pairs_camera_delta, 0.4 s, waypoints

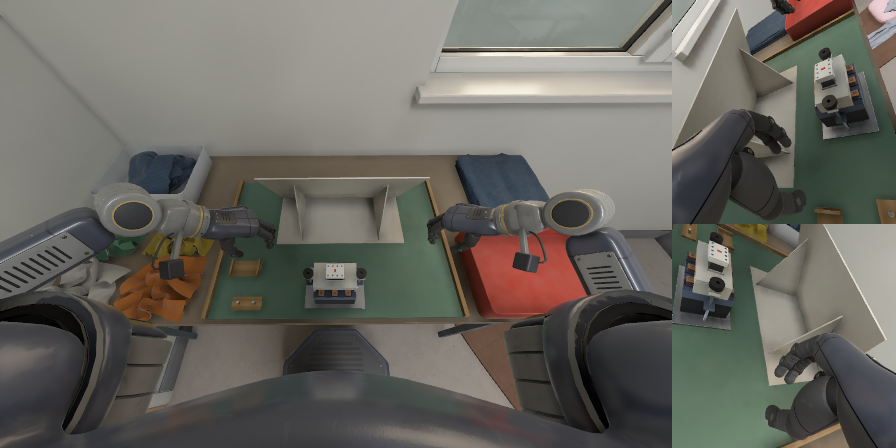R 263 45 542, 0 53 85, -82 -48 30, 33, tips 15 23 124, 24 71 125, 7 71 125, -10 40 66, -21 39 60. L -191 55 521, 1 52 85, -90 37 -22, 52, tips 15 -13 125, 24 -80 125, 6 -81 125, -10 -40 66, -21 -39 60. Base. Head 0 58. Camera 1471, 0 -53 -85

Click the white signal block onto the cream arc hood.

R: position x=+0 y=+0 z=+0 grip=+1 thumb thumb_x=+0 thumb_y=+0 thumb_z=+0 ring ring_x=+0 ring_y=+0 ring_z=+0 little little_x=+0 little_y=+0 little_z=+0 | L: position x=-71 y=-7 z=+16 rotation rx=-0.5 ry=-5.2 rz=-7.4 grip=-1 thumb thumb_x=+0 thumb_y=+0 thumb_z=+0 index index_x=+0 index_y=+0 index_z=+0 middle middle_x=+0 middle_y=+1 middle_z=-1 ring ring_x=+0 ring_y=+1 ring_z=-1 little little_x=+1 little_y=+0 little_z=+0 | base forward=+0 left=+0 turn_left=+0.0
